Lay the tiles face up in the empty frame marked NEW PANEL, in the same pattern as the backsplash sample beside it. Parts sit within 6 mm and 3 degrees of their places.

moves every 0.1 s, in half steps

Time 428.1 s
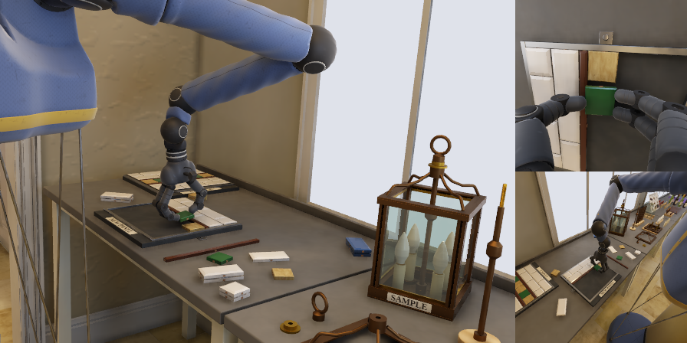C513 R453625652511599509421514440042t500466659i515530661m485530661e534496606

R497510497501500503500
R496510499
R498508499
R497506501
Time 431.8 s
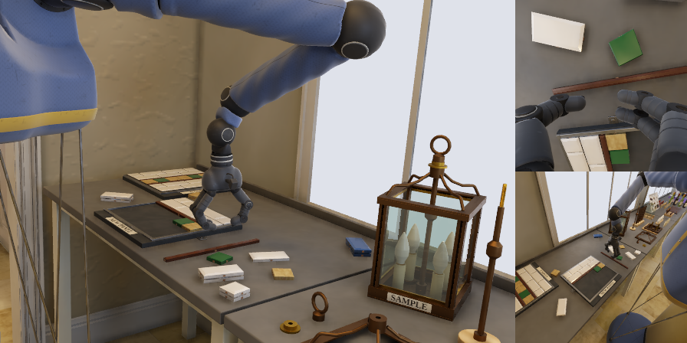C513 R487620615506600504408507463046t500465659i515534660m485534660e550484548

R567496421499514504500
R567498421497514503500
R567498421499512502500
R567498421499512502500e476472375
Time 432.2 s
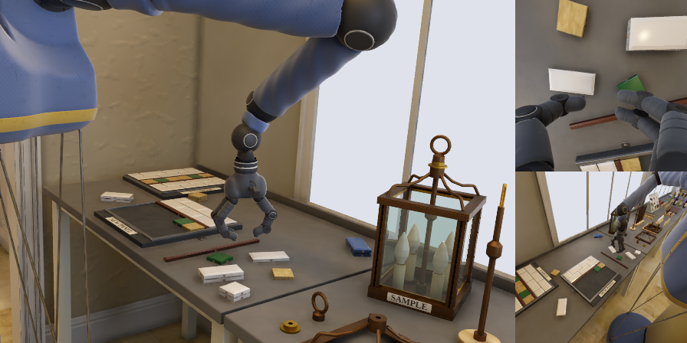C513 R502620597504600502404504472046t500465659i515534660m485534660e547480518

R567498421499514502500
R567500423499514502500
R567506423499514502500
R559512431499514502500
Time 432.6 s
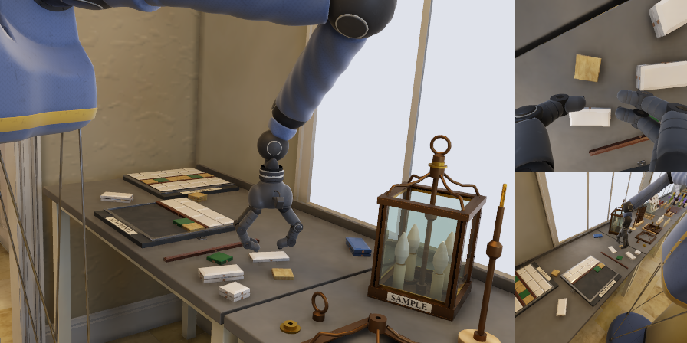C513 R517621580502600501402502482046t500465659i515534660m485534660e540475495

R550518442499514502500
R538520459499510502500
R523520475499506502500
R510514487498504499500
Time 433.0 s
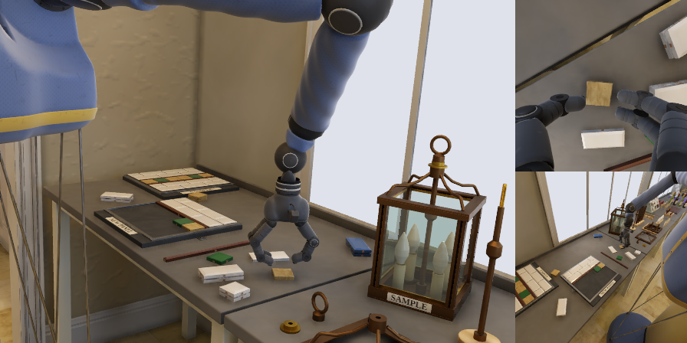C513 R525626572500600501401500489046t500465659i515534660m485534660e537474486

R502506494
R499498497
hold
hold
